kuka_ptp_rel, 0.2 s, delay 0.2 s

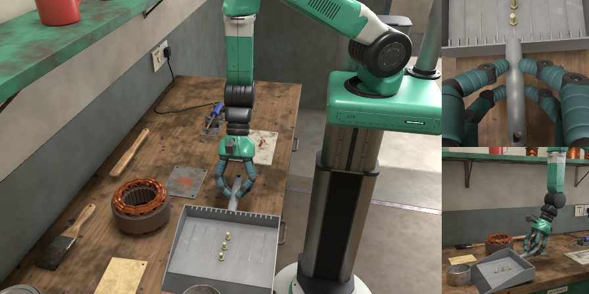R joints 65 51 129 110 30 -85, 335 -319 83, 49 4 -87, 0 -100 -5, 9, tips 19 -14 144, 18 11 144, -18 17 146, -18 -17 146. Torso joints 938. Camera 1055 -160 724, -80 -21 -56, -24 97 -3

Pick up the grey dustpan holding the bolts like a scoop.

PTP_REL {A1 2.98, A2 2.08, A3 0.47, A4 0.48, A5 2.65, A6 -4.31}
GRIP(0.0)
SET_thumb({thumb_x 0.0, thumb_y -7.5, thumb_z 6.1})
SET_index({index_x 0.0, index_y 10.3, index_z 10.0})
SET_middle({middle_x 0.0, middle_y 7.9, middle_z 9.0})
SET_ring({ring_x 0.0, ring_y -8.0, ring_z 8.4})
